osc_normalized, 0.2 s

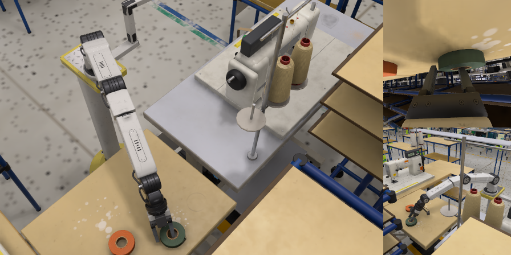R 807 -309 23, 56 -29 -77, 46 89 0, 42. Camera 1189 -581 1294, -39 41 -82, 72 69 0

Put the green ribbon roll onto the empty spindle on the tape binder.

[0.005, -0.005, -0.023, 0.000, 0.000, 0.000, -0.24]
